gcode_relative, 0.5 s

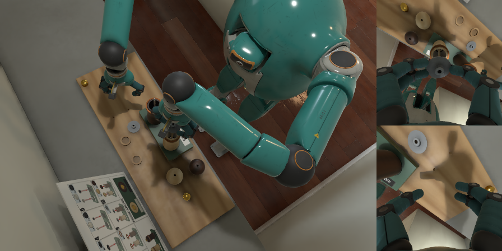R 525 -125 99, -1 0 -100, 76 -65 0, 58, tips 0 -38 137, 12 37 138, -12 37 138. L 469 99 209, 2 1 -100, 49 -87 0, 36, tips 0 27 129, 12 -26 130, -12 -27 130. Base. Camera 647 326 1010, -25 -24 -94, -84 54 9

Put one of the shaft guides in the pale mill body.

T1 G91 G1 X8.8 Y-0.6 Z-17.5 A0.3 B-0.3 C-20.5 S58.2
T2 G91 G1 X0.0 Y0.0 Z0.0 A0.0 B0.0 C0.0 S21.4
